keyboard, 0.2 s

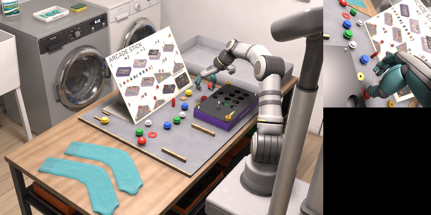R 199 921 1531, 0 100 0, -100 0 8, 35, tips 12 15 104, 18 63 105, 3 63 105. Base. Camera 1023, 0 55 83, 100 -1 0

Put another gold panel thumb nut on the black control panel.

> a14 f16 s2 q16
